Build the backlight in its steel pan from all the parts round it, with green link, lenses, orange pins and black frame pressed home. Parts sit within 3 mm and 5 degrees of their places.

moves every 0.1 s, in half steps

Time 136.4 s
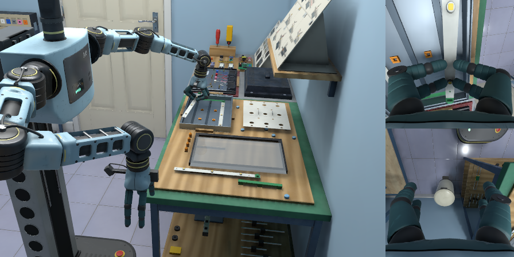C528 R465665444500600500512500599112t519434631i519566631m481566631r481434631e406593399 L507681661486599501403486521008t519512609i519488608m481488608r481512609e446601637

L502546511
hold
hold
hold
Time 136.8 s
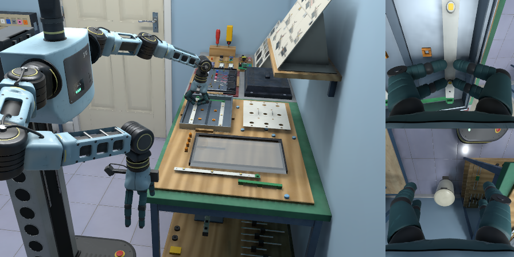C528 R465665444500600500512500599112t519434631i519566631m481566631r481434631e405593399 L507687663486599502402486513008t519512609i519488608m481488608r481512609e449604634

hold
hold
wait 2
L498496498
hold
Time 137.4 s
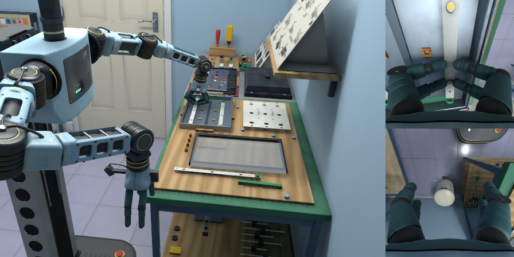C528 R465665444500600500512500599112t519434631i519566631m481566631r481434631e406593399 L507687663486599502402486513008t519512609i519488608m481488608r481512609e449604634

hold
Lt500497498i500505496
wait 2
L500506500498500500500
L500512502
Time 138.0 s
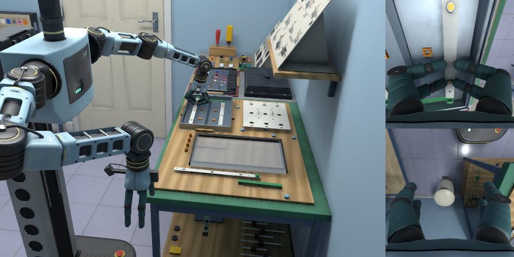C528 R465665444500600500512500599112t519434631i519566631m481566631r481434631e406593399 L507688663486599501402486513008t519512609i519488608m481488608r481512609e449604634

L502514502498500498500
L500514500
L498512500
L496510499500500500500
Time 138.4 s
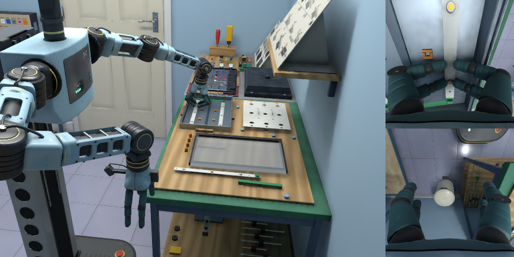C528 R465665444500600500512500599112t519434631i519566631m481566631r481434631e406593399 L508690663487599501402487513008t519512609i519488608m481488608r481512609e451607631

L496506499
L498504498
L498502498
hold
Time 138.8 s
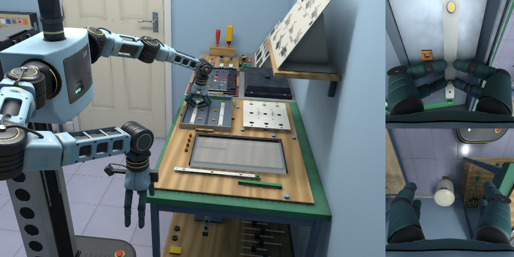C528 R465665444500600500512500599112t519434631i519566631m481566631r481434631e406593399 L508691663487599501402487513008t519513609i519489608m481489608r481513609e452608630

hold
L496500499
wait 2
Lt500498499i500502499m500502499r500497498
Lt500499500i500500501m500500501r500499500
Lt500502500i500498500m500498500r500502500
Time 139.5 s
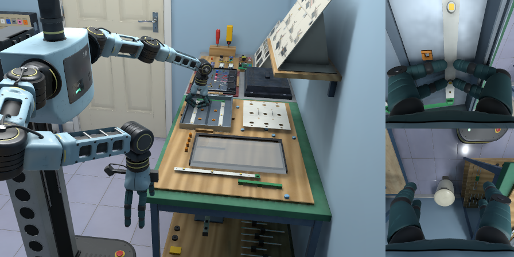C528 R465665444500600500512500599112t519434631i519566631m481566631r481434631e406593399 L508691663487599501402487513008t519513609i519489608m481489608r481513609e452608630

Lt500505500i500495500m500495500r500505500
hold
Lt500503500i500497500m500497500r500503500
Li500498500m500498500
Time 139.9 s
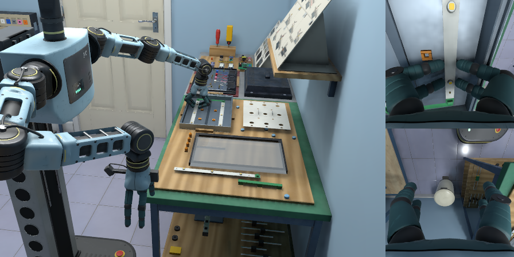C528 R465665444500600500512500599112t519434631i519566631m481566631r481434631e406593399 L508691663487599501402487513017t519517609i519484608m481484608r481517609e452608630

Li500499501m500498501
L498496500i500499501
L498492500i500499501
L499474496500502500500
L496444491498506500500
L494428474496522499500
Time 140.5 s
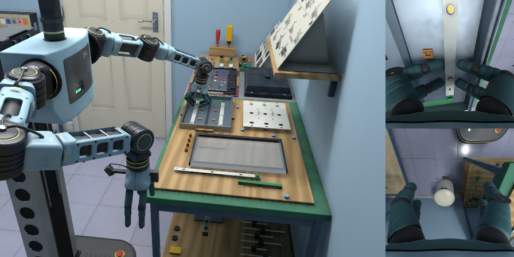C528 R465665444500600500512500599112t519434631i519566631m481566631r481434631e406593399 L508688663487599501402487514018t519517609i519483609m481483609r481517609e450605633

L489434448492548498500
L486456425490572498500
L486476409488586499500
L487490403488590499500
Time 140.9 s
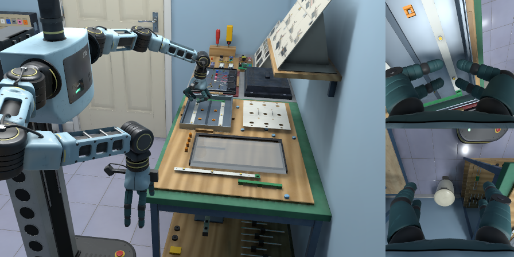C528 R465665444500600500512500599112t519434631i519566631m481566631r481434631e406593399 L506679652488599501412489547018t519517609i519483609m481483609r481517609e442598641

L487498403488592499500
L487500403488592499500e495490505
L487500403488592499500
L487498403488592497500
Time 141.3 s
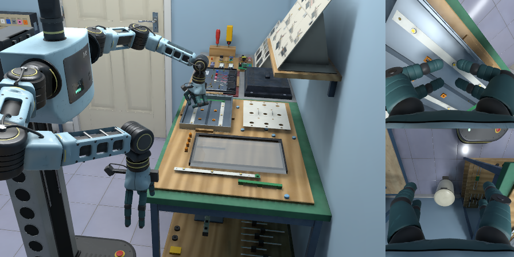C528 R465665444500600500512500599112t519434631i519566631m481566631r481434631e406593399 L505679636489599501449493586018t519517609i519483609m481483609r481517609e440597642

L486500405488592497500
L486498405490592498500
L486498405490592500500
L487498403490590500500
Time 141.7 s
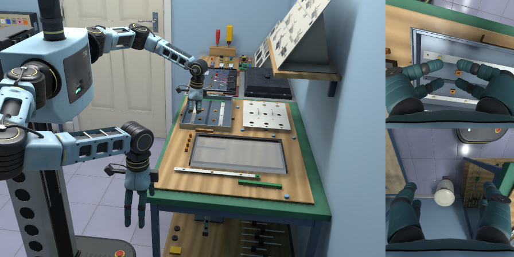C528 R465665444500600500512500599112t519434631i519566631m481566631r481434631e406593399 L503679620491600501500499600018t519517609i519483609m481483609r481517609e440597642

L486500405490590498500
L486500405490590498500
L486500405492592498500
L484500404492592498500e531500478
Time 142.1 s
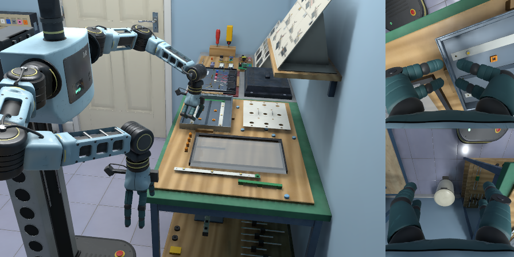C528 R465665444500600500512500599112t519434631i519566631m481566631r481434631e406593399 L501679604492600501551503586018t519517609i519483609m481483609r481517609e443598640

L486500405492590498500e534500475
L486498405492590498500
L486498407494590499500
L486498407494592499500
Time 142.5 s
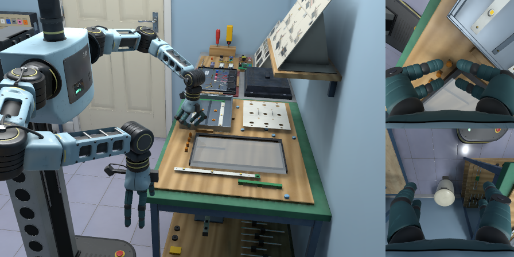C528 R465665444500600500512500599112t519434631i519566631m481566631r481434631e406593399 L499679588494600501588505548018t519517609i519483609m481483609r481517609e449598635

L486500407495592497500
L486500405493592496500
L486500405495590497500
L486498405494590499500
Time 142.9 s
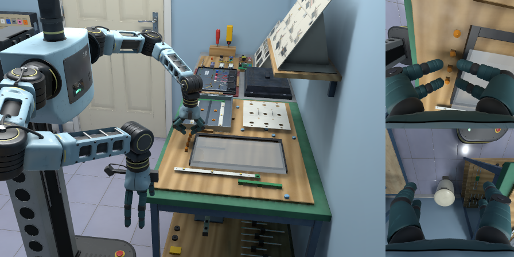C528 R465665444500600500512500599112t519434631i519566631m481566631r481434631e406593399 L498679572495600501600505495018t519517609i519483609m481483609r481517609e456600629

L486498405494590499500
L486498405495592497500
L486500407497592497500e541500437
L486500407497592497500
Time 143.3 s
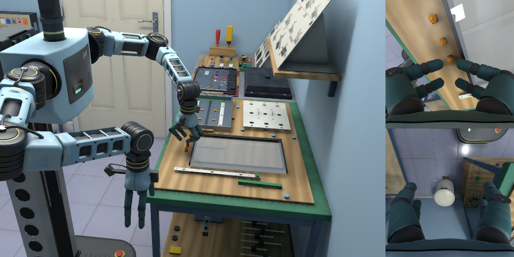C528 R465665444500600500512500599112t519434631i519566631m481566631r481434631e406593399 L496679555497600501583503445018t519517609i519483609m481483609r481517609e462601619

L488500407497590497500
L486500407497590497500
L488498407497590497500
L486498407497592497500
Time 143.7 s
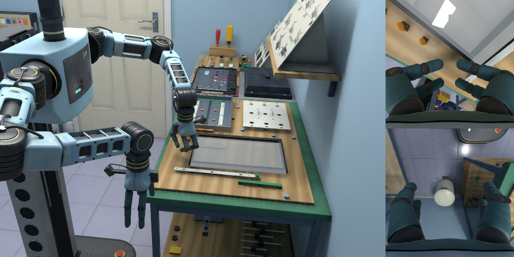C528 R465665444500600500512500599112t519434631i519566631m481566631r481434631e406593399 L494680539498600501544502410018t519517609i519483609m481483609r481517609e468602607

L488500407497590497500
L488510417498582498500
L488528434498566498500
L491534457498544498500
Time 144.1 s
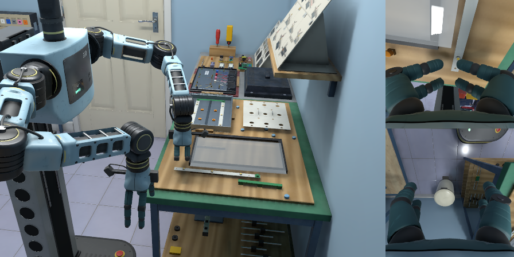C528 R465665443500600500512500599112t519434631i519566631m481566631r481434631e406593399 L492681525499600501497501400018t519517609i519483609m481483609r481517609e472603594

L495526478498524498500
hold
hold
hold
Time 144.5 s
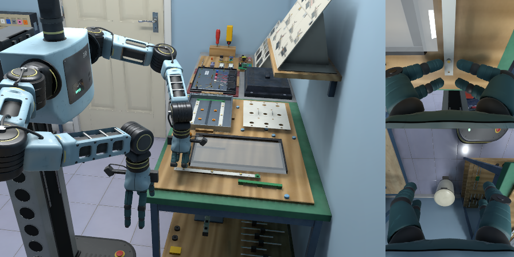C528 R465665444500600500512500599112t519434631i519566631m481566631r481434631e406593399 L492685522500600500486500401018t519517609i519483609m481483609r481517609e472605591

hold
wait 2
L499498506
hold
hold
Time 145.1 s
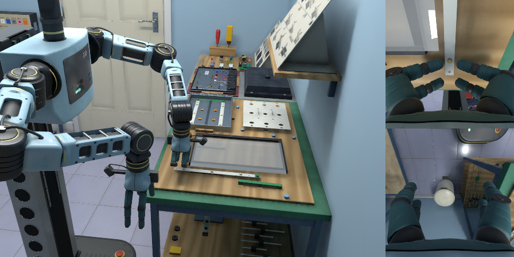C528 R465665443500600500512500599112t519434631i519566631m481566631r481434631e405593399 L492685522500600500486500401018t519517609i519483609m481483609r481517609e472605592

hold
hold
L498512502
L498524502
L498534502
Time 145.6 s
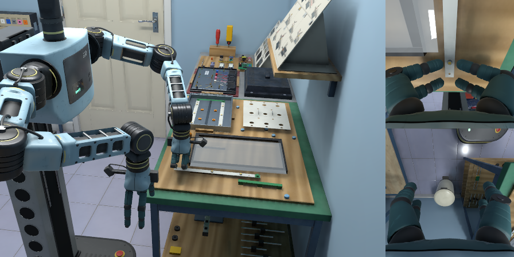C528 R465665443500600500512500599112t519434631i519566631m481566631r481434631e405593399 L492687522500600500486500401018t519517609i519483609m481483609r481517609e471606591

L497534503
L497524503
hold
hold
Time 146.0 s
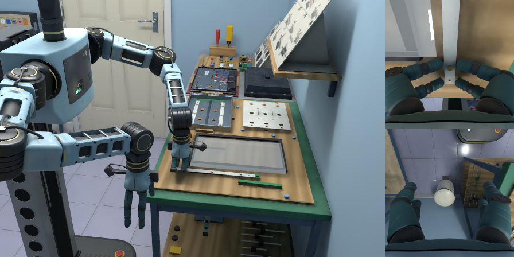C528 R465665443500600500512500599112t519434631i519566631m481566631r481434631e405593399 L492691522500600500486500401018t519517609i519483609m481483609r481517609e471608591

hold
Lt500495500i500505500m500505500r500495500
hold
Lt500495500i500505500
Lt500500499i500501499m500501499r500499499
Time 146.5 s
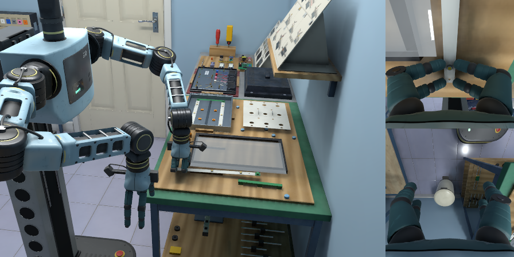C528 R465665443500600500512500599112t519434631i519566631m481566631r481434631e405593399 L492691522500600500486500401010t519513609i519487609m481487609r481513609e471608591

L498500502t500499498i500503497m500502498r500498498
hold
Lt500497499i500504498m500503498r500497498
Lm500503499r500497499
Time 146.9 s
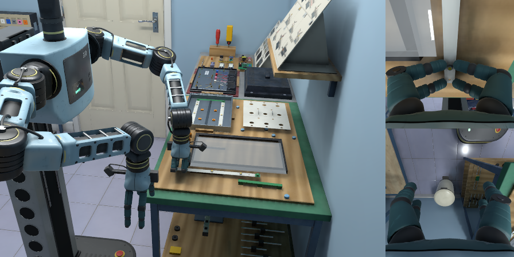C528 R465665443500600500512500599112t519434631i519566631m481566631r481434631e406593399 L492691522500600500486500401008t519512607i519488607m481488607r481512608e471608591

Li500504499m500504499r500496499
Lt500497499i500505498m500505498r500495498
L498500502500500502500i500506497m500505497r500495497
Lt500496498m500506496r500494496
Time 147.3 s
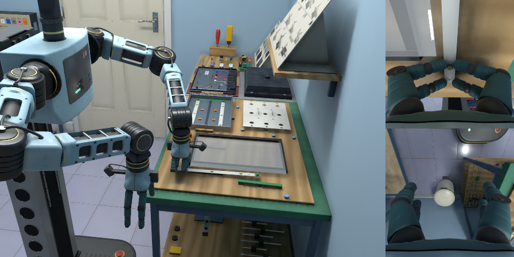C528 R465665443500600500512500599112t519434631i519566631m481566631r481434631e406593399 L492691522500600500486500401008t519512608i519488608m481488608r481512608e471608591

Li500507496
L500494502t500496497i500508495m500507495r500493495
L500488502
L500478502t500495497i500509494m500508494r500492494
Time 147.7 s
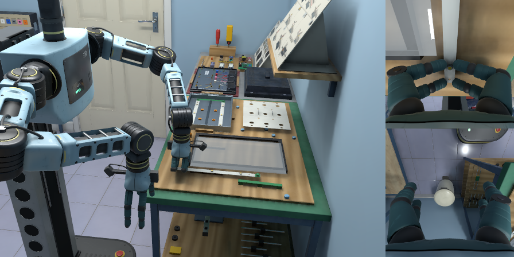C528 R465665443500600500512500599112t519434631i519566631m481566631r481434631e406593399 L492690522499600500486500401008t519512608i519488608m481488608r481512608e471608591

L498470502
L498462502
L500456502
L500454502
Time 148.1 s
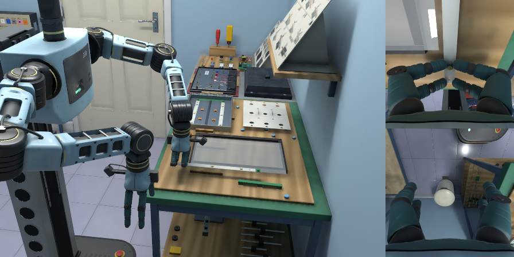C528 R465665443500600500512500599112t519434631i519566631m481566631r481434631e405593399 L492683522500600500486500401008t519512608i519488608m481488608r481512608e472605592

L500456502
L497464503
L498472502
hold
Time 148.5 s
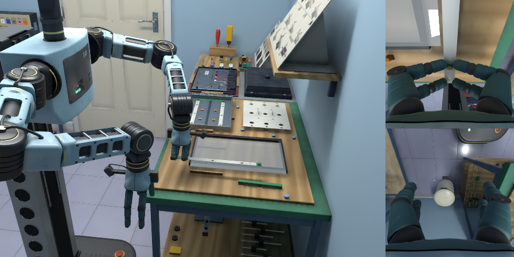C528 R465665443500600500512500599112t519434631i519566631m481566631r481434631e405593399 L492678522500600500486500401008t519512608i519488608m481488608r481512608e472602593

L498492502
hold
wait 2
L499496504
L500494508498496500500
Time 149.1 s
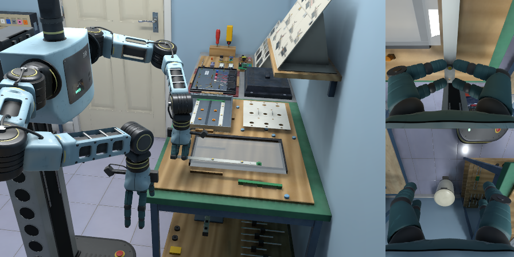C528 R465665443500600500512500599112t519434631i519566631m481566631r481434631e405593399 L492677522499600500486500401008t519512608i519488608m481488608r481512608e472602593

L510494539498482498500
L520498576500462498500
L533502618500442500500
L540504642500430500500
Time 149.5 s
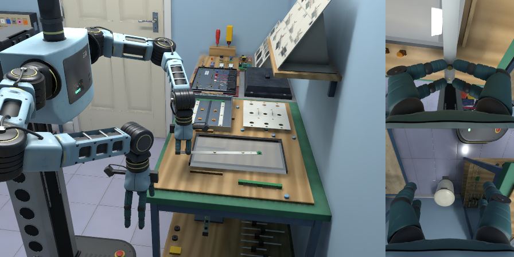C528 R465665443500600500512500599112t519434631i519566631m481566631r481434631e405593399 L495677532500600500504500400008t519512608i519488608m481488608r481512608e470601602

L542506653500424500500e460488604
L543506655500422500500
L543504655502422500500
L543504657502422500500
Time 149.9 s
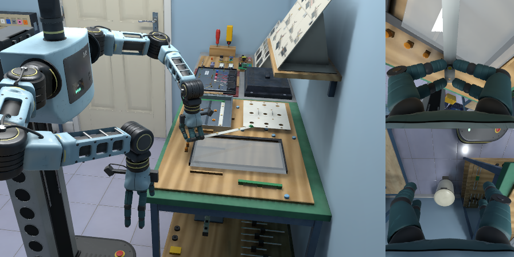C528 R465665444500600500512500599112t519434631i519566631m481566631r481434631e405593399 L502678558500600499547499412008t519512608i519488608m481488608r481512608e463599620

L543504657502422500500
L545506658502422500500
L545504656502422500500
L545504656502422498500
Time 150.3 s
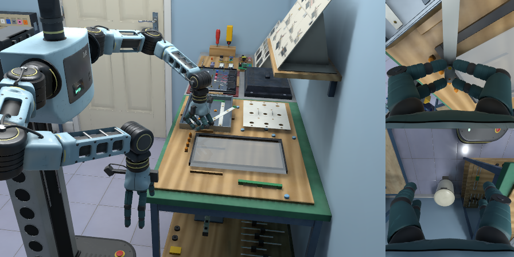C528 R465665444500600500512500599112t519434631i519566631m481566631r481434631e405593399 L510679584499600499581500442008t519512608i519488608m481488608r481512608e454598631

L542510651502424498500
L539520640502430498500
L528538605500446498500e498508502
L518550567500466498500
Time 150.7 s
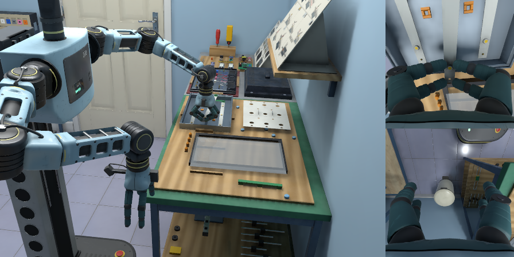C528 R465665444500600500512500599112t519434631i519566631m481566631r481434631e406593399 L516682608500600499598500480008t519512608i519488608m481488608r481512608e450599635

L508542530502484498500
hold
L500506502
L498500500
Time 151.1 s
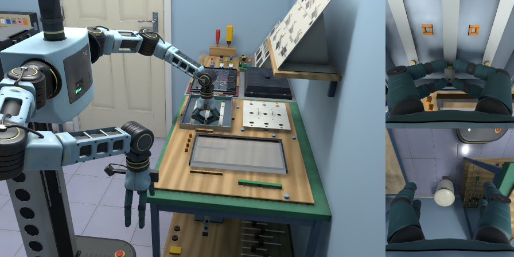C528 R465665444500600500512500599112t519434631i519566631m481566631r481434631e406593399 L518687612500600500599500487008t519512608i519488608m481488608r481512608e451600633

hold
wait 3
L498498498
hold
L498498498
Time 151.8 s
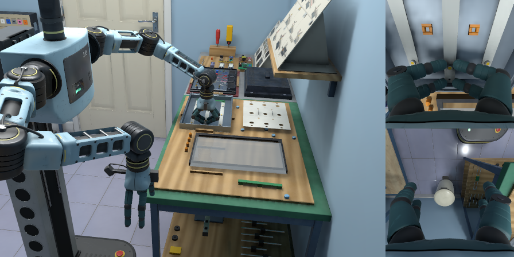C528 R465665444500600500512500599112t519434631i519566631m481566631r481434631e406593399 L518687612500600500599500487008t519512608i519488608m481488608r481512608e451600633

hold
hold
L498504498
L498510498
L498512498
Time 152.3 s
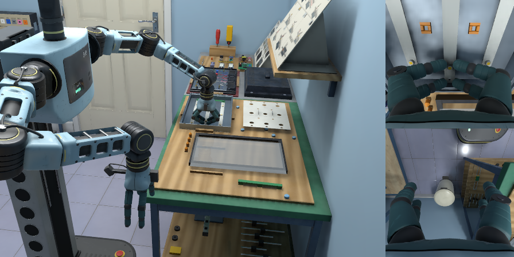C528 R465665444500600500512500599112t519434631i519566631m481566631r481434631e406593399 L518688611500600500599500487008t519512608i519488608m481488608r481512608e451601633

L498512500
L498512500
L498510500
L498508500
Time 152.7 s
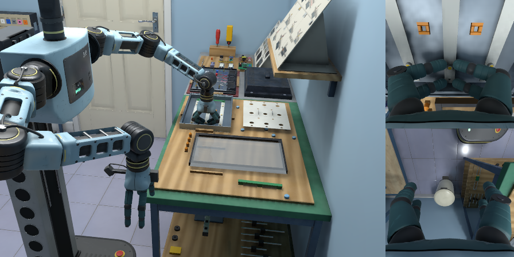C528 R465665444500600500512500599112t519434631i519566631m481566631r481434631e406593399 L518690612500600500599500487008t519512608i519488608m481488608r481512608e452602632

L498506500
hold
hold
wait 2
L498500500498500500500
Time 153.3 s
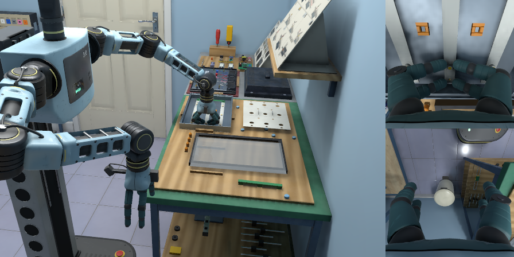C528 R465665444500600500512500599112t519434631i519566631m481566631r481434631e406593399 L518691612500600500599500487008t519512608i519488608m481488608r481512608e452602632

L498500500496500501500
hold
hold
hold
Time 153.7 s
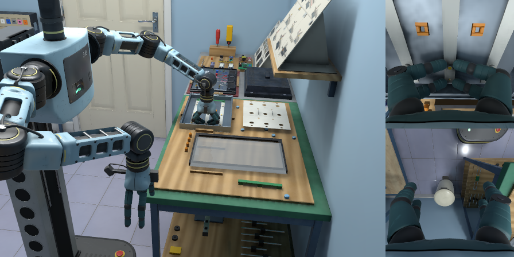C528 R465665444500600500512500599112t519434631i519566631m481566631r481434631e406593399 L518691612500600499599500487008t519512608i519488608m481488608r481512608e452602632

Rt500506500i500494500m500494500r500506500 Lt500496497i500507495m500506496r500494496
Rt500512500i500488500m500488500r500512500 Lt500499499i500502499m500502499r500498499
Rt500512500 Lt500501500i500499500m500499500r500501500
Rt500511500i500489500m500489500r500511500 Lt500503500i500497500m500497500r500503500
